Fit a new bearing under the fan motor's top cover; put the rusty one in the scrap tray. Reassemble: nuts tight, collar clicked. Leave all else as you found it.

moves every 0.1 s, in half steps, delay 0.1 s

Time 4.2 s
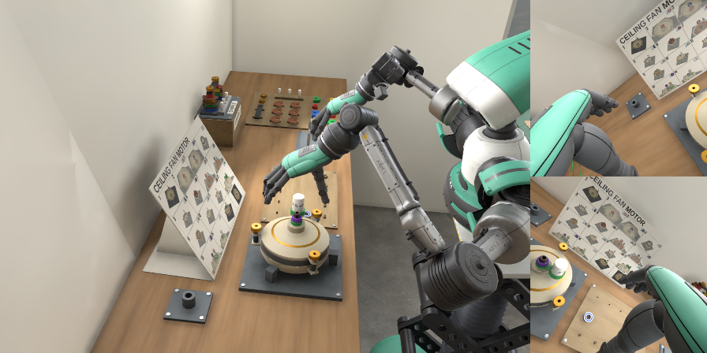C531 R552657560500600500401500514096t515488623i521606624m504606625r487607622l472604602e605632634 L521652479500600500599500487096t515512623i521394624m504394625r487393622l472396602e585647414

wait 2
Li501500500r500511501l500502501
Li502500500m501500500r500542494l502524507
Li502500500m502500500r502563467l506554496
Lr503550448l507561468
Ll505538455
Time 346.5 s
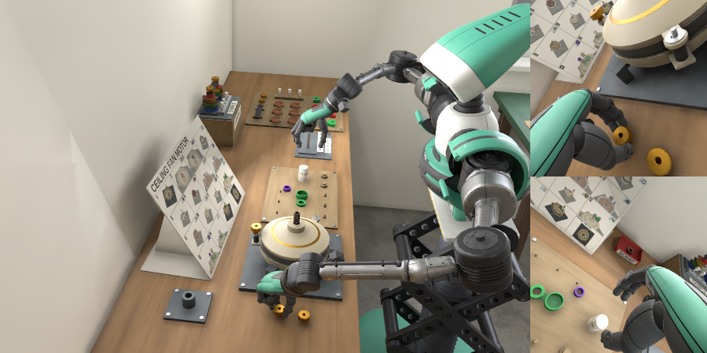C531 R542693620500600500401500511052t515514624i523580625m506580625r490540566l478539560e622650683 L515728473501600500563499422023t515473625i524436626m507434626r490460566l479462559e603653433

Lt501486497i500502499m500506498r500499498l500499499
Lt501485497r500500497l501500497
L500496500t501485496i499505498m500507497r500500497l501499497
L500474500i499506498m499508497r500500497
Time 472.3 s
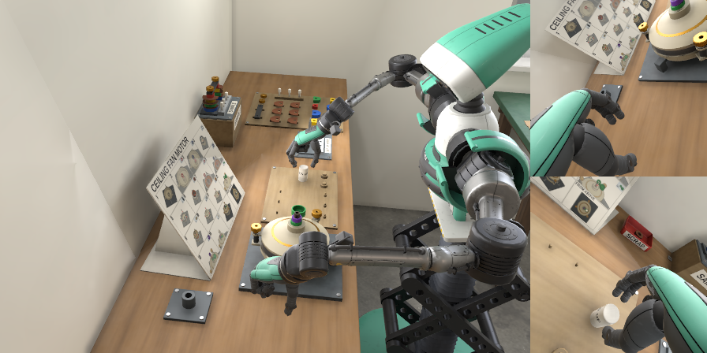C531 R539717627501600500401501511045t515518624i524578625m506578625r490540566l479539559e625654683 L512693444500600500562500422051t515487624i523420625m506420625r490460566l479461559e606647432

R500522500
R500506500
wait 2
Rt500505500i500495500m500495500
hold
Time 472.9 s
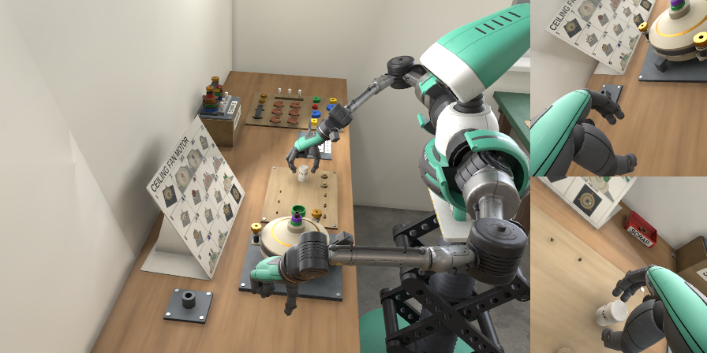C531 R539721627501600500401500511048t515516624i524578625m506578625r490540566l478539560e624655683 L512693444500600500562500422051t515487624i523420625m506420625r490460566l479461559e606647432

Rm500495500
Rt500503500i500496500m500495500
Rt500503500i500496500m500495500
Rt500503500m500495500
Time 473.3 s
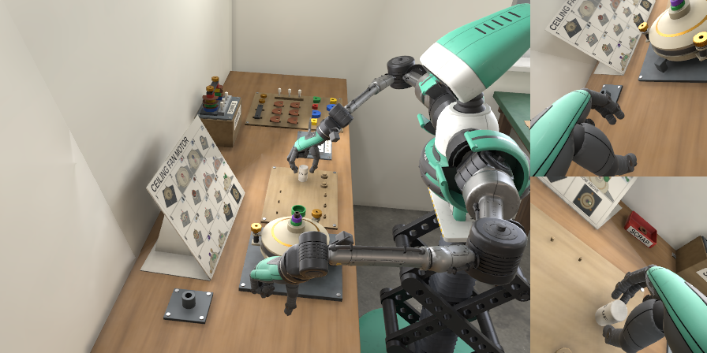C531 R539721627501600500401500511037t515520624i524572625m506572625r490540566l478539560e624655683 L512693444500600500562500422051t515487624i523420625m506420625r490460566l479461559e606647432

Rt500503500i500496500m500495500
Rt500503500m500495500
Rt500503500i500496500m500495500
Rt500504500i500496500m500495500
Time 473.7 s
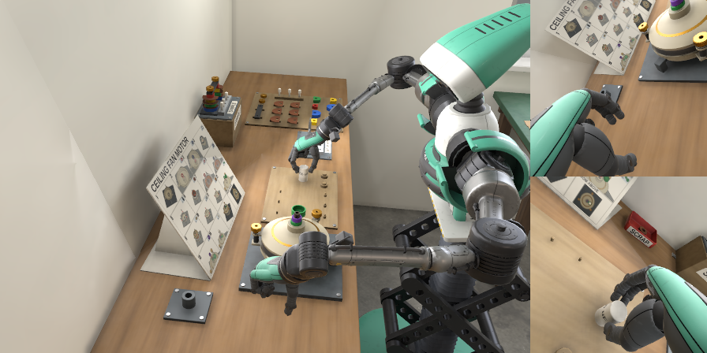C531 R539721628500600500401500511028t515524624i524567625m506565625r490540566l478539560e624655683 L512693444500600500562500422051t515487624i523420625m506420625r490460566l479461559e606647432

Rt500499500m500500499
Ri500496500m500501499
Rt500506499i500499500m500496499r500500499l501500499
Rt501512497i499498499m500493498r500500497l501500497
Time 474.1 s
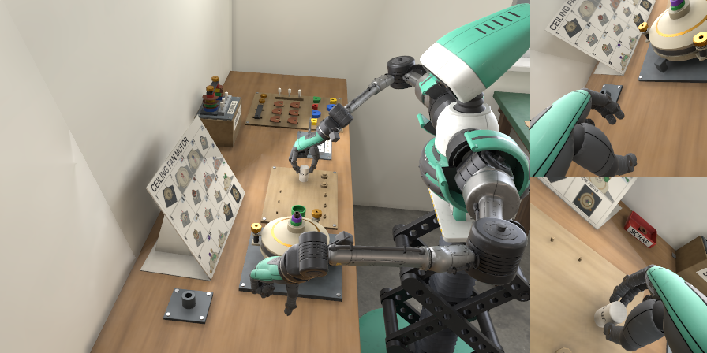C531 R539721628500600500401500511027t515523624i524564625m506564625r490540566l478539560e624655683 L512693444500600500562500422051t515487624i523420625m506420625r490460566l479461559e606647432

Rt501510498i499499499m500495499
Rt501510498i499497499m500495498r500500497l501500497
R500496500t500510498r500500497l501500497
R500486500m500494498r500500497
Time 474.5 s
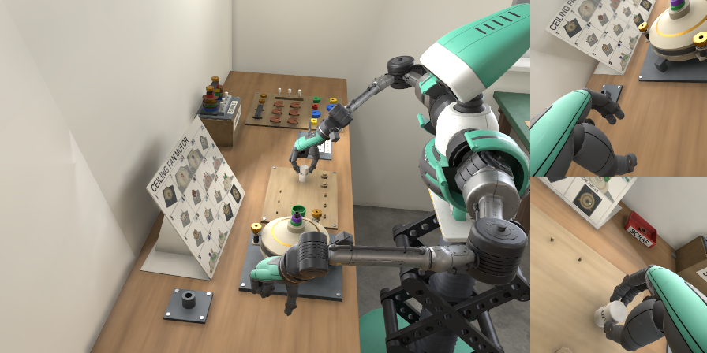C531 R539721628500600500401500511024t516525624i523565625m506563625r490540563l479539557e624655683 L512693444500600500562500422051t515487624i523420625m506420625r490460566l479461559e606647432

R500474500i500496499r500500497l500500498
R503464500r500500497l500500498
R500450500t500511498l500500498
R500430500r500501497l500501498
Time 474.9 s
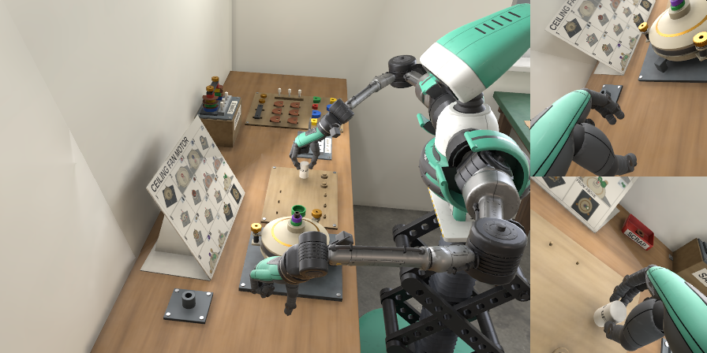C531 R540716628500600500401500511024t516525624i524565625m506563625r490540560l479540554e625654683 L512693444500600500562500422051t515487624i523420625m506420625r490460566l479461559e606647432

R500414497500498500500i499495499
R498402493m500493497l500501499e497474500
R495408475t500512497m500492497r499501499l500501499e475470495
R491422448t500513497
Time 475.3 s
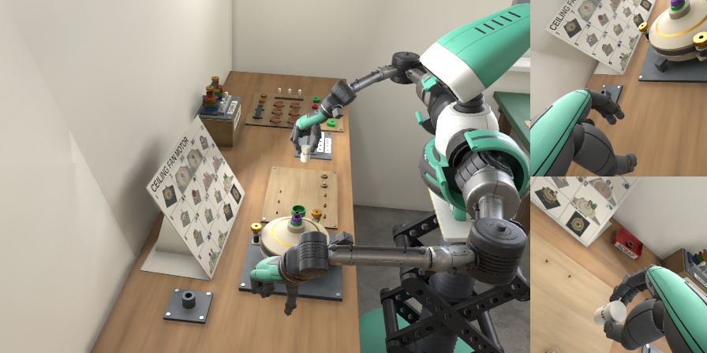C531 R539699627500600500401500511023t516526624i524565625m506563625r490541557l479541552e626650684 L512693444500600500562500422051t515487624i523420625m506420625r490460566l479461559e606647432

R486446423t500514497r500502499l500501499
R482468409m499492497
R480482402
R481484401e407480448
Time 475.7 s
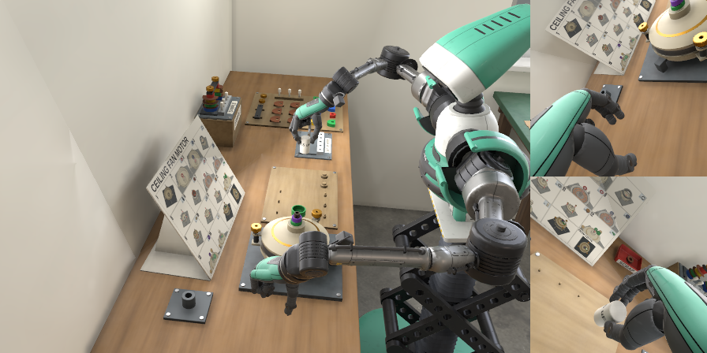C531 R537686612500600500401500511023t516526624i524565625m506563625r490543556l478542551e611645679 L512693444500600500563500422051t515487624i523420625m506420625r490460566l479461559e606647432

R483484399e414476444
R483486402e419478435
R481486401e424480429
R481486401e431482424
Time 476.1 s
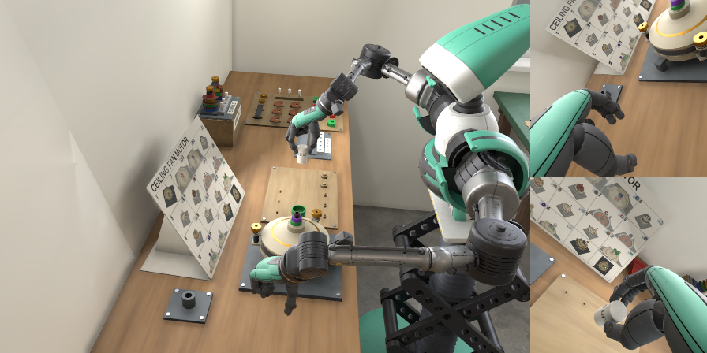C531 R533683590501600500401500511023t516526624i524565625m506563625r490543556l478542551e592640666 L512693444500600500562500422051t515487624i523420625m506420625r490460566l479461559e606647432

R481490401e436484415
R483494399e443488413
R483498399e451492415
R481502401e458494410
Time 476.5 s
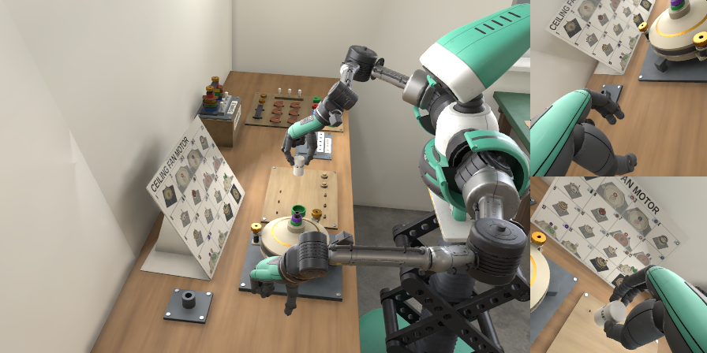C531 R528681569500600500401500511023t516526624i524565625m506563625r490543556l478542551e578637648 L512693444500600500562500422051t515487624i523420625m506420625r490460566l479461559e606647432

R483504402
R485506406
R486506420
R489504439
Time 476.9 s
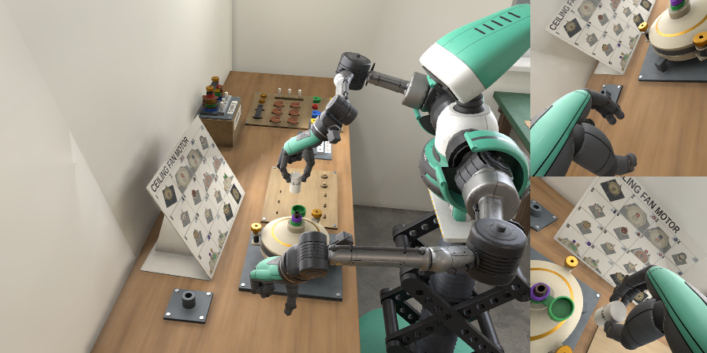C531 R525682547501600500401500511023t516526624i524565625m506563625r490543556l478542551e570636628 L512693444500600500562500422051t515487624i523420625m506420625r490460566l479461559e606647432

R492502462
R497500485
R500500497
hold
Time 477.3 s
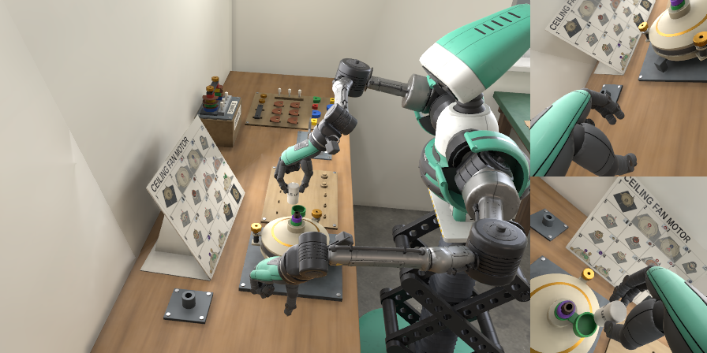C531 R523683538500600500401500511023t516526624i524565625m506563625r490543556l478542551e568637618 L512693444500600500562500422051t515487624i523420625m506420625r490460566l479461559e606647432

hold
R509500492t499513496i499494498
R517504483
R520508480e500494484
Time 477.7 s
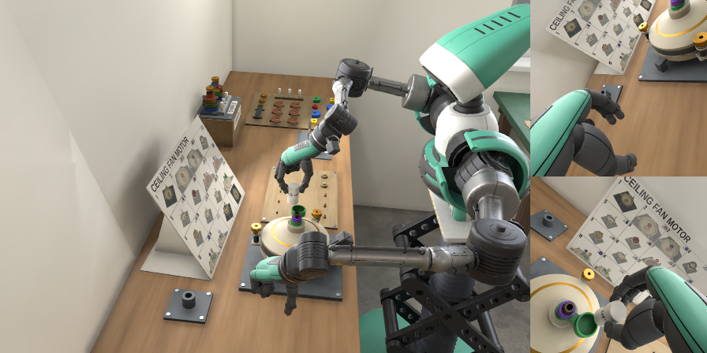C531 R523683537500600500401500511023t515526624i524565625m506563625r490543556l478542551e568637618 L512693444500600500562500422051t515487624i523420625m506420625r490460566l479461559e606647432

R516510484
R509506492
hold
R502500501
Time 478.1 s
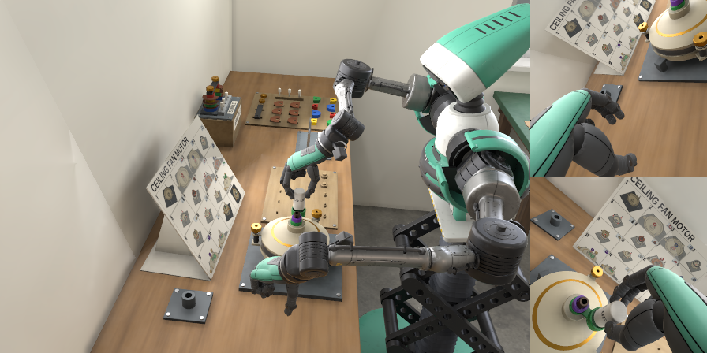C531 R527685534500600500401500511023t515526624i524564625m506563625r490543556l478542551e568637615 L512693444500600500562500422051t515487624i523420625m506420625r490460566l479461559e606647432

hold
hold
R500502500
R500506500
R500508500
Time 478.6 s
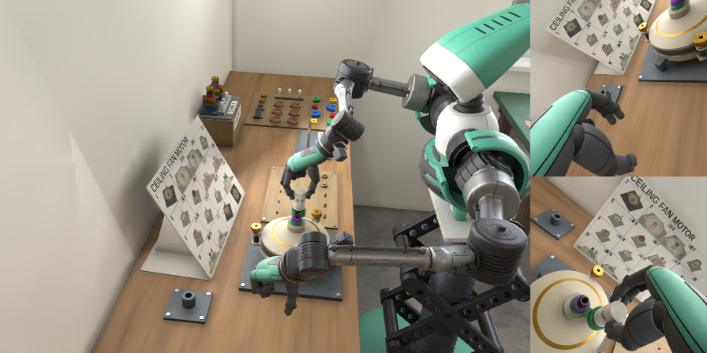C531 R527685534500600500401500511023t515526624i524564625m506563625r490543556l478542551e568637615 L512693444500600500562500422051t515487624i523420625m506420625r490460566l479461559e606647432

R500508500
R500508500
R502508501
R502508501
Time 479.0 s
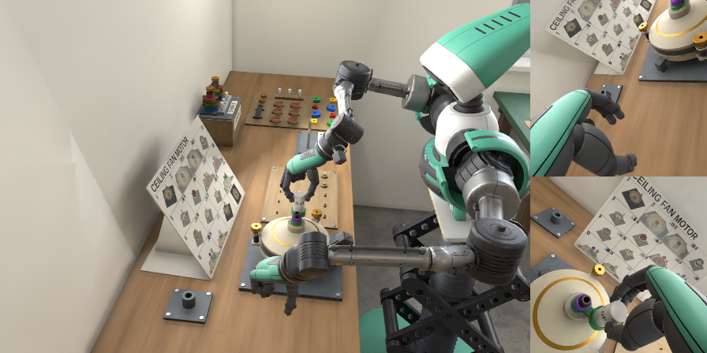C531 R527687534500600500401500511023t515526624i524564625m506563625r490543556l478542551e568638615 L512693444500600500562500422051t515487624i523420625m506420625r490460566l479461559e606647432

R500508500
R500508500
R500508500t501513497i499495499m500491496
hold
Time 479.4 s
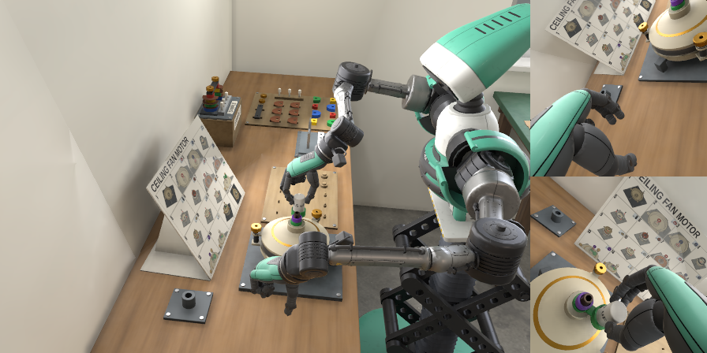C531 R527689534500600500401500511023t515526624i524564625m506563625r490543556l478542551e568639615 L512693444500600500562500422051t515487624i523420625m506420625r490460566l479461559e606647432

R500498500
hold
hold
hold
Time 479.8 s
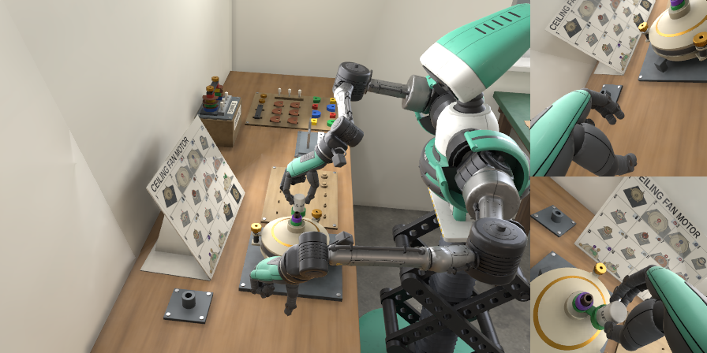C531 R527689534500600500401500511023t515525624i524564625m506562625r490543556l478542551e568639615 L512693444500600500562500422051t515487624i523420625m506420625r490460566l479461559e606647432

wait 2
Rt500508498i500497499m500495498
Rt500501500i500499500m500499500
R502500501t500499500i500501500m500501500
Rt500499500i500502500m500502500
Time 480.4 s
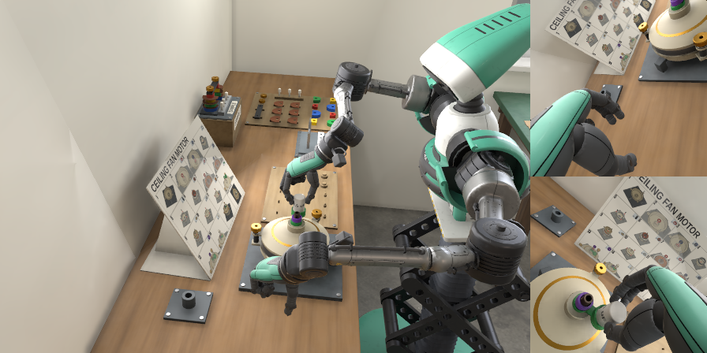C531 R527689534500600500401500511025t515524624i524564625m506563625r490543556l478542551e568639615 L512693444500600500562500422051t515487624i523420625m506420625r490460566l479461559e606647432

Rt500499500i500503500m500502500
Rt500498500i500503500m500503500
Rt500493500i500508500m500510500r500499502l500499502
Rt500488500i500513500m500515500r500499504l500499503
Rt500484500i500517500m500518500r500497505l501498506
